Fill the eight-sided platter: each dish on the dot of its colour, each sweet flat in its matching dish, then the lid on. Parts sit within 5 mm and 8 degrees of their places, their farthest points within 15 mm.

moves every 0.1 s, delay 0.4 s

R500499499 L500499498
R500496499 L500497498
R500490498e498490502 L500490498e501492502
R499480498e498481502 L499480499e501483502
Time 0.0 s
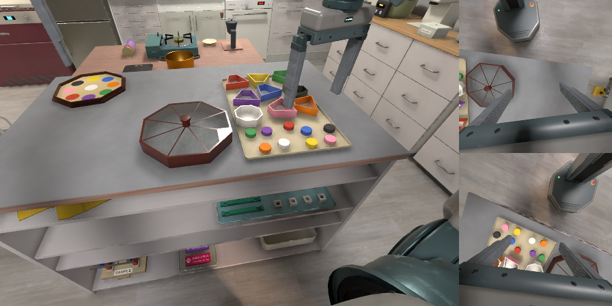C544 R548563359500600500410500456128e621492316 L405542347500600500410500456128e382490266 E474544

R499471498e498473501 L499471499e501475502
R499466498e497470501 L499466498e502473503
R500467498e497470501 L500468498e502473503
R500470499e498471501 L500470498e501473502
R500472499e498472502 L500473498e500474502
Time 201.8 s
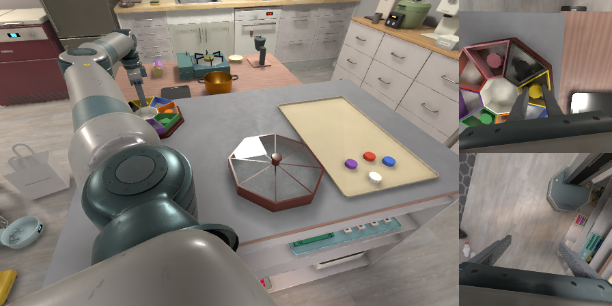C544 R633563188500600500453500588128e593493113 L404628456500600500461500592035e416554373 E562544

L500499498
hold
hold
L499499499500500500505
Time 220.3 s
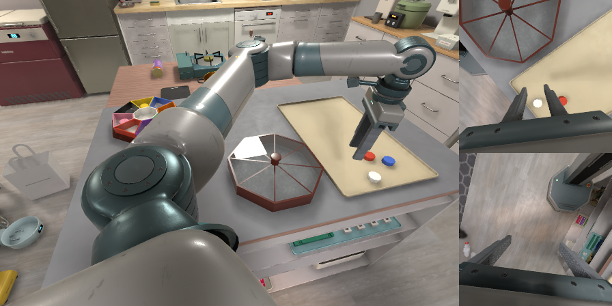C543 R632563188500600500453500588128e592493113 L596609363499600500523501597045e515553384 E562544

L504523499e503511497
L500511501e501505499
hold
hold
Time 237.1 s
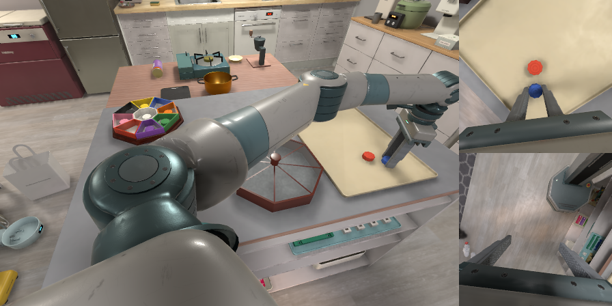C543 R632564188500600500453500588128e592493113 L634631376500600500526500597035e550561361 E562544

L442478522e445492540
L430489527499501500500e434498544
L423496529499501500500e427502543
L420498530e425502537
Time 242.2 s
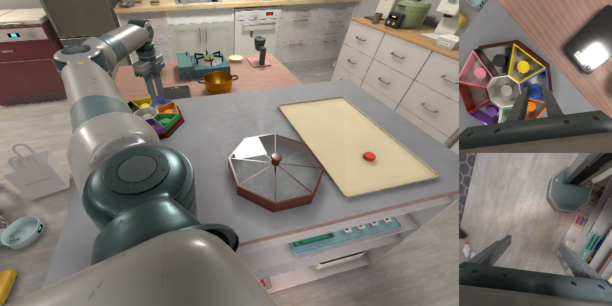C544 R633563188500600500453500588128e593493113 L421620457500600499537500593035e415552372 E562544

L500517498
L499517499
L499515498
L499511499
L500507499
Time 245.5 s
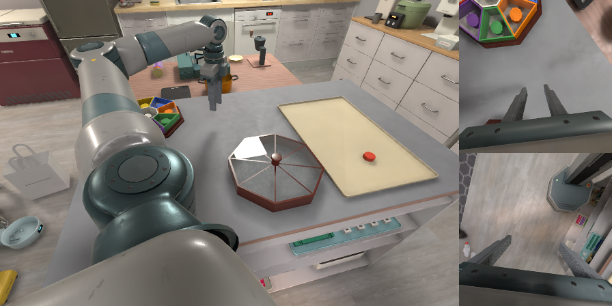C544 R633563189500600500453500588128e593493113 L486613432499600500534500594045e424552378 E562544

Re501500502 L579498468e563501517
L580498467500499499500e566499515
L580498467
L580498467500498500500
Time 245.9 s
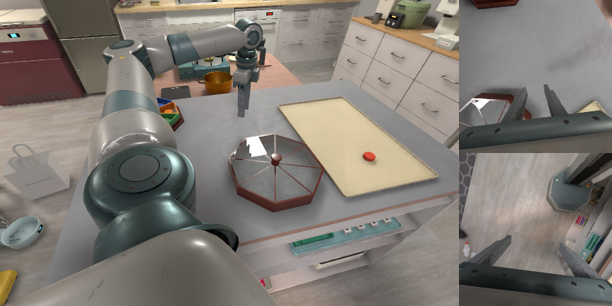C544 R632563188500600500453500588128e593493113 L513613422500600501532500595045e439553385 E562544

L579499468500498500500
L580499468
L579499468500498499500
L579499468e578499491
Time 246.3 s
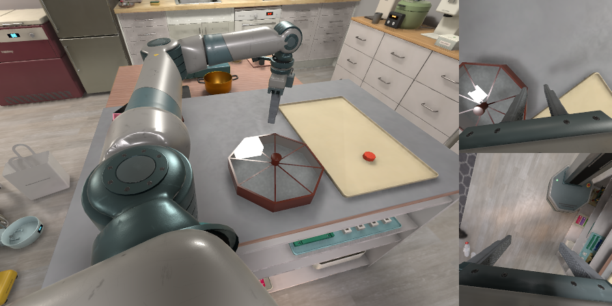C544 R632563188500600500453500588128e592493113 L539613412500600500531500595045e460554390 E562544

L579499468e578497486
L579498468501499499500e580496481
L579499468e580498475
L577501468501499499500e579500470
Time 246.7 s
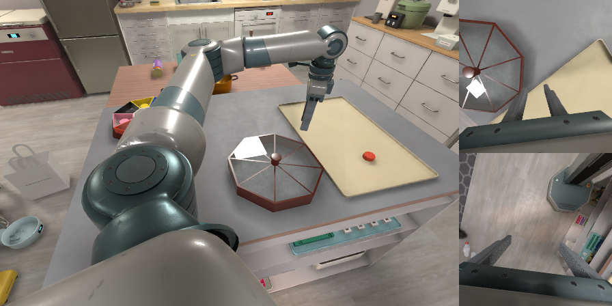C544 R632563188500600500453500588128e592493113 L569613401499600500529501596045e485554391 E562544

L573504470e576501466
L561515475500499499500e563505468
L546526481
L528532489
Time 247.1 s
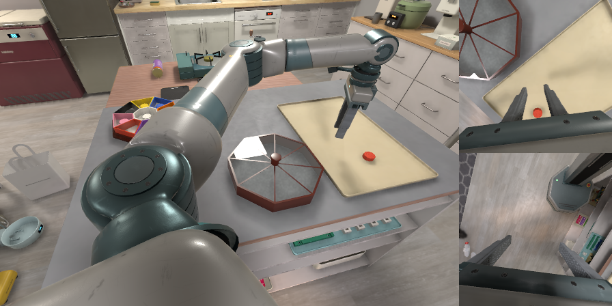C544 R632563188500600500453500588128e592493113 L595613391500600500527500596045e510553386 E562544

L514530495
L505521499
hold
hold
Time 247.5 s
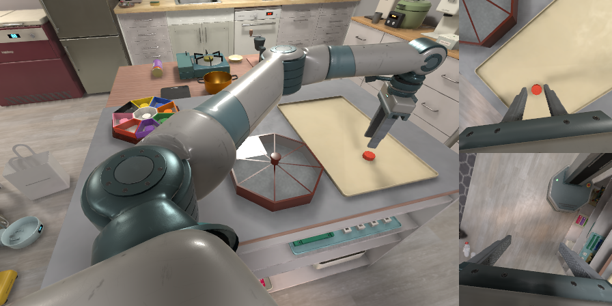C543 R632563188500600500453500588128e591493113 L615615383499600499526501596045e532554376 E562544

hold
hold
hold
hold
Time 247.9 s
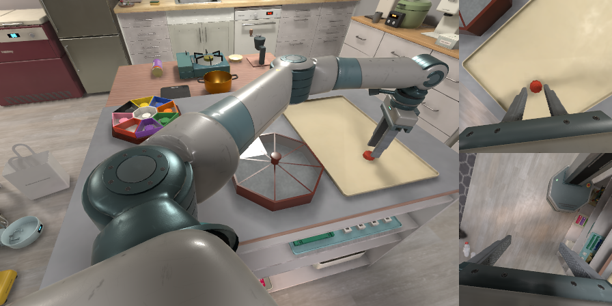C544 R632562188500600500453500588128e591492113 L621624381500600500526500596045e535558373 E562544

hold
L498500501
L497500501
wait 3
L499504500
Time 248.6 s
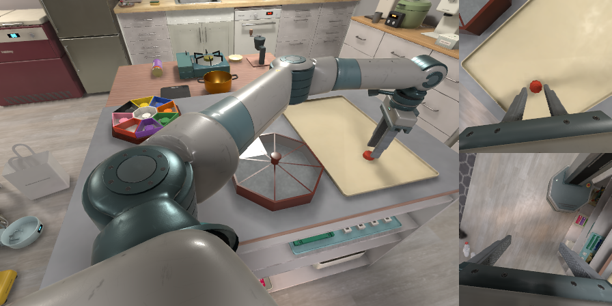C543 R632562188500600500453500588128e591492113 L621624381500600500526500596045e535558374 E562544

L499509500
L499513500
L499514500
L499512500
L499509500
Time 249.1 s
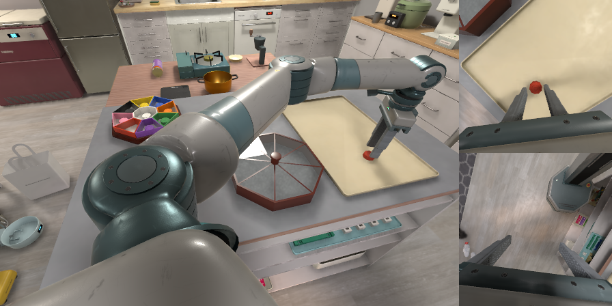C543 R632562188500600500453500588128e591492113 L620625381500600500526500596045e535558374 E562544

L499506500
hold
hold
L499499499500500500497
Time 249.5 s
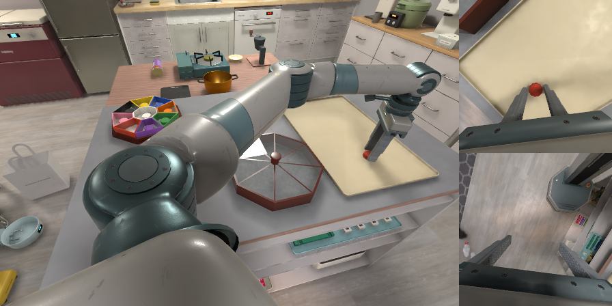C543 R632562188500600500453500588128e591492113 L620629381500600500526500596045e535561374 E562544

hold
hold
L499499500500500500497
hold
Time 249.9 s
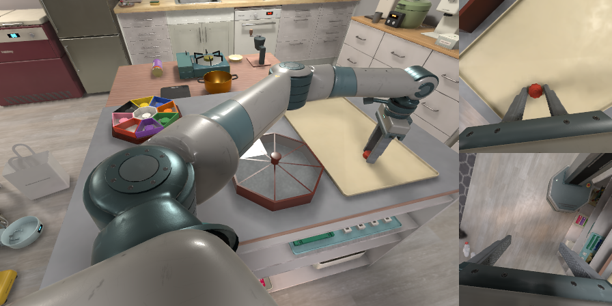C543 R632562188500600500453500588128e591492113 L620631381500600500526500596045e535562374 E562544

L499499500500500500497
hold
L498499500500500500497
hold
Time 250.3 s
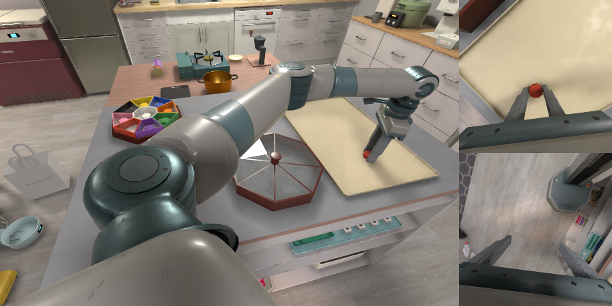C543 R632562188500600500453500588128e591492113 L621631381500600500526500596039e535561373 E562544

hold
L499499500
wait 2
L499489500
L498478500
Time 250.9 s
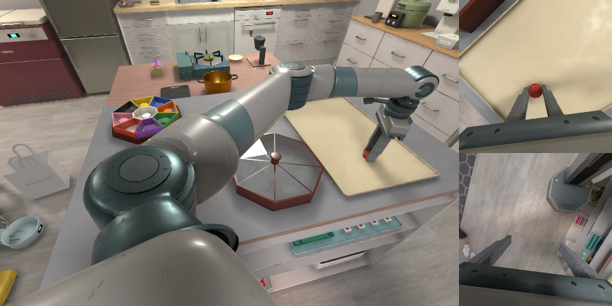C543 R632562188500600500453500588128e591492113 L620631381500600500526500596035e535561373 E562544

L493462501
L485453502
L470454504e475476517
L454464507
L437478510500501500500
L425490513
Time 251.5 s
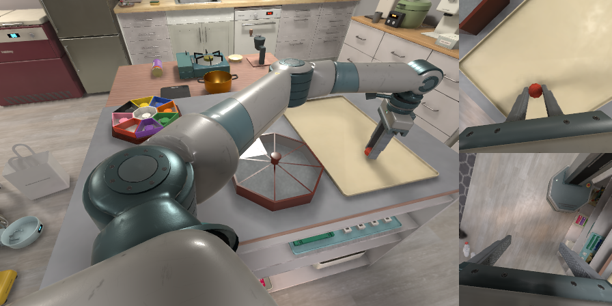C543 R632562188500600500453500588128e591492113 L620626381500600500526500596035e535559374 E562544

L417496514
L414499514499501501500
L413500513499502501500
L413500513e418499514
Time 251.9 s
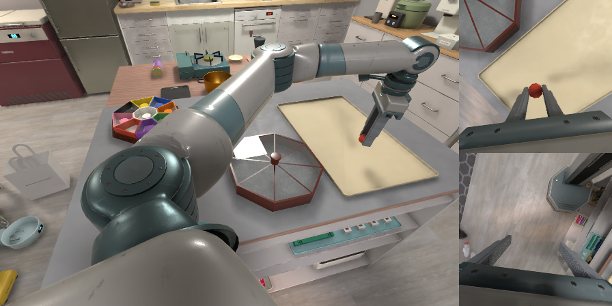C543 R632563188500600500453500588128e591493113 L610614383500600500526500596035e522553381 E562544

L413500513
L413499513500501501500
L413500513500502501500
L414500513
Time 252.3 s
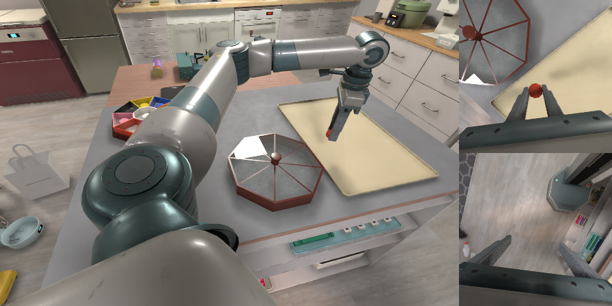C544 R632563188500600500453500588128e592493113 L581613388501600501528499596035e496554390 E562544

L414500513499502501500
L415499512
L414499512
L414499512500502500500
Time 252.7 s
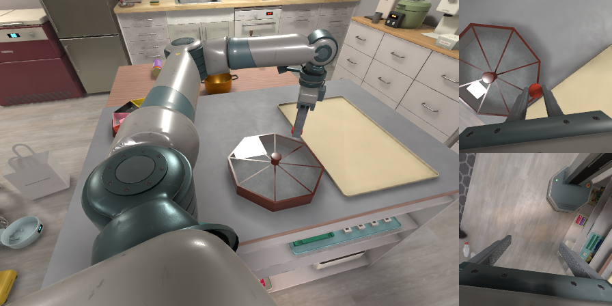C544 R632563188500600500453500588128e592493113 L556613391501600501529499596035e468554391 E562544

L414499513
L415499513
L415499513500501501500e436495461
L415499513500502501500e440498458
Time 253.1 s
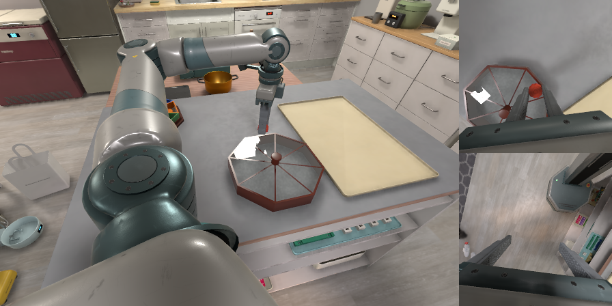C544 R632563188500600500453500588128e592493113 L525613396500600500531500595035e441553386 E562544

L415499513
L415499512
L415499512500501501500
L415499512500502501500e458500455
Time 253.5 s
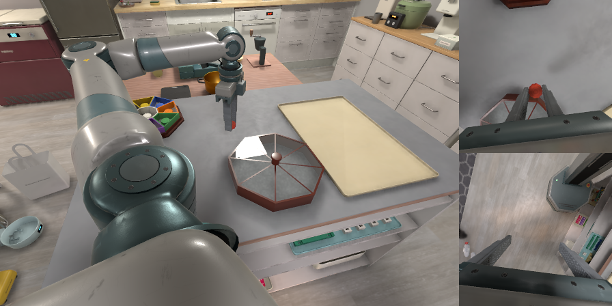C543 R633563188500600500453500588128e593493113 L497613401501600500533499594035e416551373 E562544

L415499513
L415499513
L415499513500501500500e473500462
L414499512e477499465
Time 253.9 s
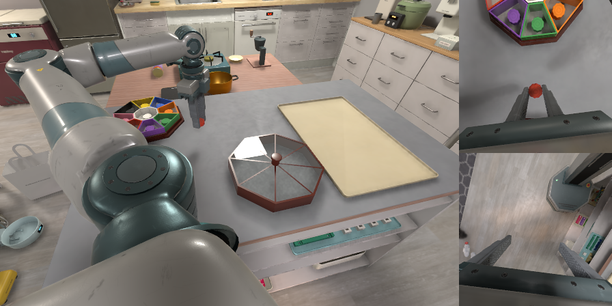C543 R633563189500600500453500588128e593493113 L469614405501600500535500594035e398551358 E562544

L415499512500501501500e482500471
L418499512501501501500e486501477
L429503510
L442508508
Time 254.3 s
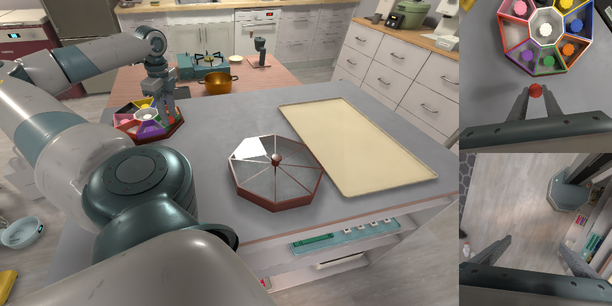C543 R633564189500600500453500588128e593493114 L445614409500600500536500593035e388551344 E562544

L461516505
L477520503
L490516502
L496509500
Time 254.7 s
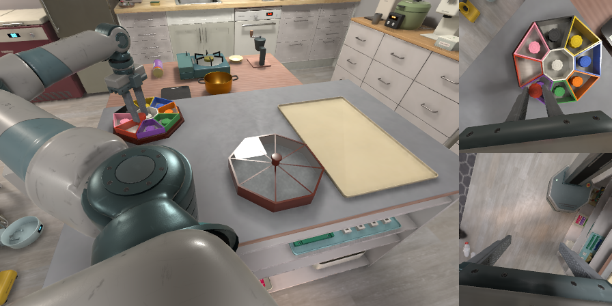C543 R633564189500600500453500588128e593493114 L415614414501600500537500593035e382551336 E562544

hold
hold
hold
hold
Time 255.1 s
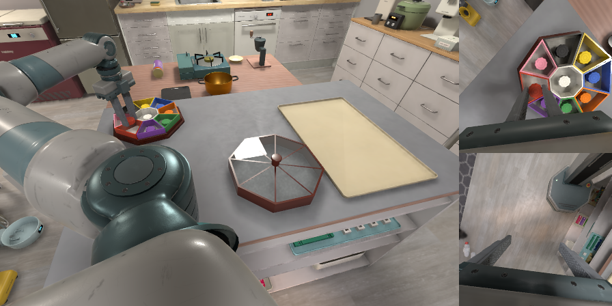C543 R633564189500600500453500588128e594493114 L405620415500600500537500593035e381553334 E562544

hold
hold
L501498498
hold
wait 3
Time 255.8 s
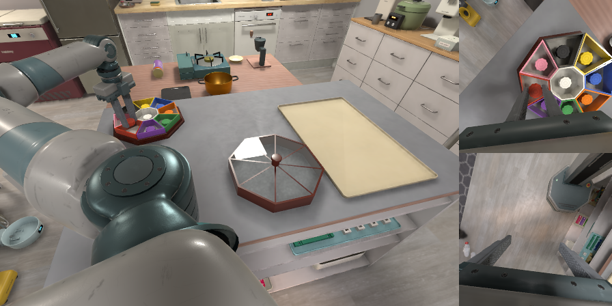C543 R633564189500600500453500588128e594493114 L404621415500600500537500593035e381553333 E562544

L500504499
L500509499
L500515499
L500517499
L500517499
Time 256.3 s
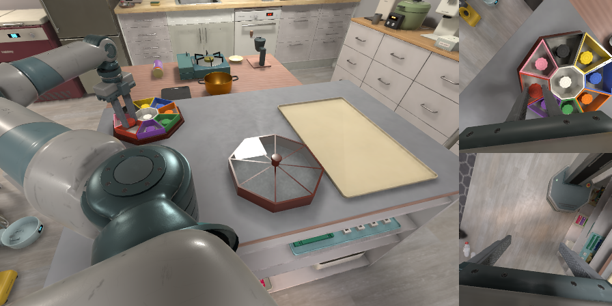C543 R633564189500600500453500588128e594493114 L405621415500600500537500593035e381553333 E562544

L500516499
L499512499
L499508499e500507500
L500504499
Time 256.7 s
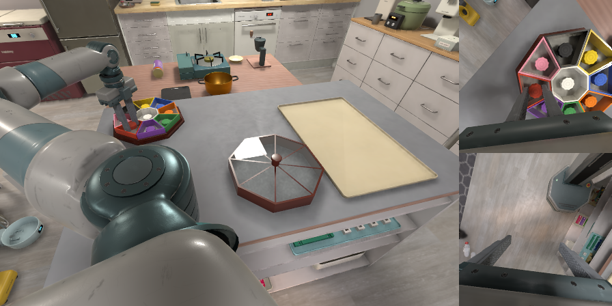C543 R633564189500600500453500588128e594493114 L405626415500600500537500593035e381555333 E562544

L500501499
hold
hold
L500499499500500500505
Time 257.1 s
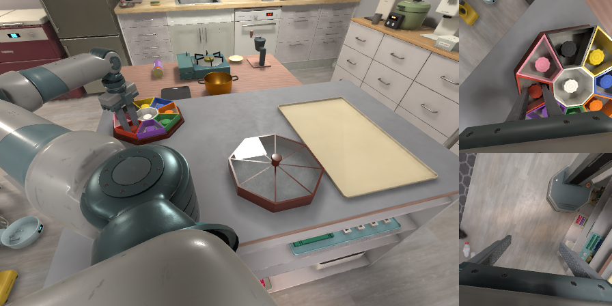C543 R633564189500600500453500588128e594493114 L405630415500600500537500593035e381556334 E562544

hold
L500498499
L499489499
L500478499
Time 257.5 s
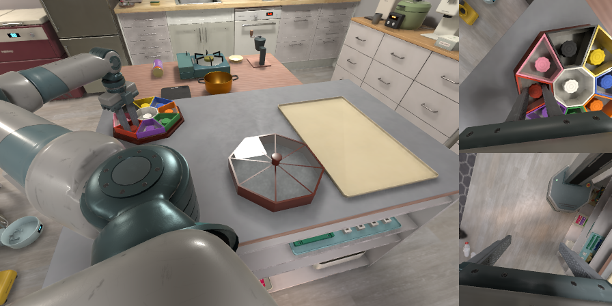C543 R633563189500600500453500588128e593493114 L405630415500600500537500593035e381556334 E562544

L502461498
L506448497
L515445493e501483502
L527450488500499500508
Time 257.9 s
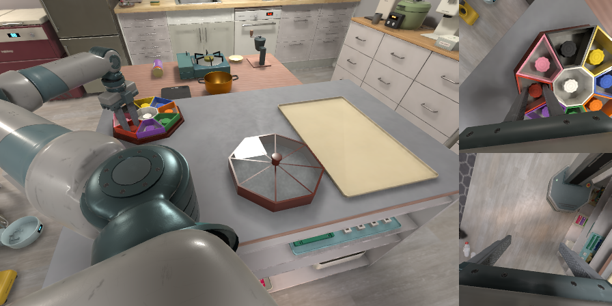C543 R633563189500600500453500588128e593493114 L405628415500600500537500593040e381556334 E562544

L544464482
L558477477499499500500
L569488472499498500500
L575495470e509501516
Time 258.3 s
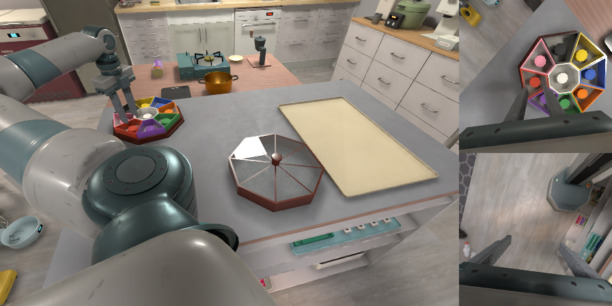C543 R633563189500600500453500588128e593493114 L408613414500600500537500593040e381551333 E562544

L578498468500498499500
L579500468499498499500
L579499468499497499500
L580500468e525500537
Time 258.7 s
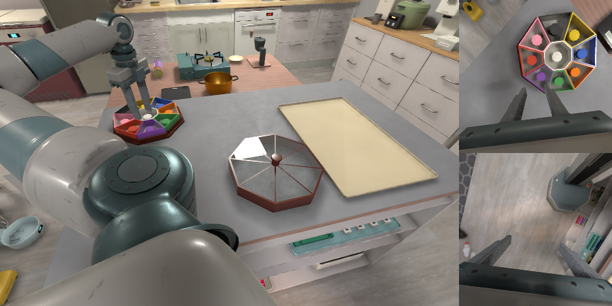C543 R633564189500600500453500588128e593493114 L426606407499600500536500593048e382548335 E562544

L580500468499498499500e531502542
L580500468499498499500e537503546
L579499468500497499500e544505549
L579499468
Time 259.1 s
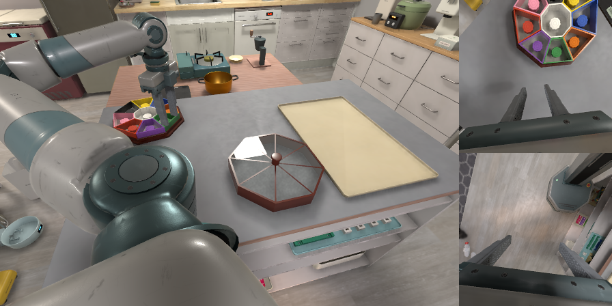C543 R633563189500600500453500588128e593492114 L452605398499600501533500594048e387547342 E562544

L579499468500498499500
L579499468499498499500
L579500468499498499500
L579500468499498499500
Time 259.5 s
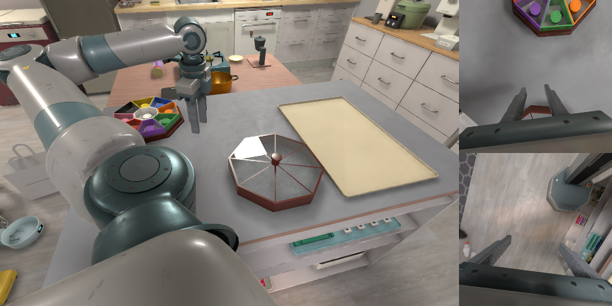C543 R633563189500600500453500588128e593492114 L475605389499600500531500595048e398548357 E562544

L578499468500498499500
L575499469500498499500
L565503473
L552509478e562507518
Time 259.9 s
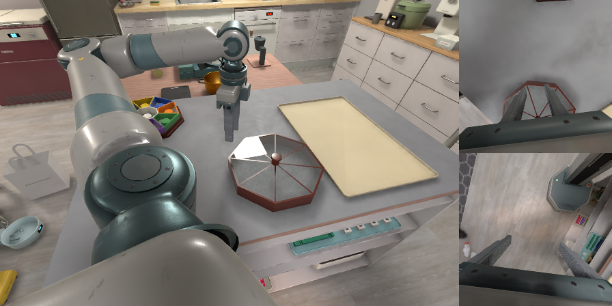C543 R633563189500600500453500588128e593492114 L505605378499600500528500596048e418550374 E562544

L535516485
L520520491
L508516496
hold
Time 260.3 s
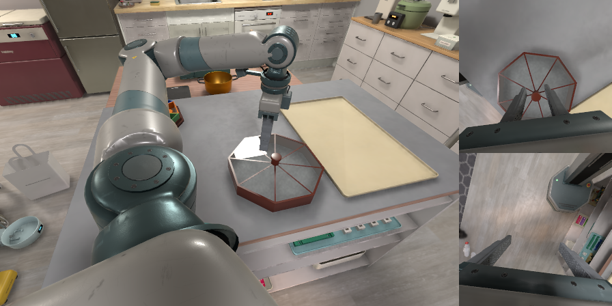C543 R632563188500600500453500588128e592492113 L529606368499600500526500596048e445554387 E562544

L500503499
hold
hold
hold
